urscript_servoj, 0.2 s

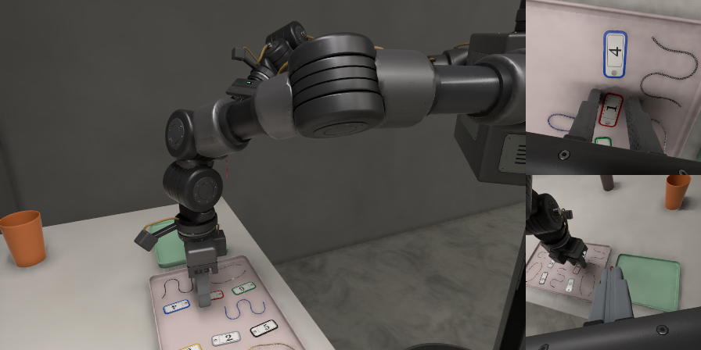R joints 83 -11 -53 61 -64 -24 -103, 629 227 263, 35 72 -60, 90 -43 0, 0. L joints 99 42 -123 71 -66 15 -26, 586 457 16, 0 0 -100, 57 -82 0, 30. Torso joints 718. Camera 302 928 441, 31 -88 -35, -94 -33 -2
servoj([1.4454, -0.1889, -0.9206, 1.0695, -1.1095, -0.4116, -1.8011]) # right
rq_move(255) # right
servoj([1.7267, 0.7409, -2.1552, 1.2340, -1.1529, 0.2635, -0.4493]) # left
rq_move(186) # left
set_torso([0.718])

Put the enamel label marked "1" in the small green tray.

servoj([1.4460, -0.1898, -0.9210, 1.0659, -1.1086, -0.4103, -1.8029]) # right
rq_move(254) # right
servoj([1.7241, 0.7396, -2.1561, 1.2303, -1.1509, 0.2642, -0.4509]) # left
rq_move(193) # left
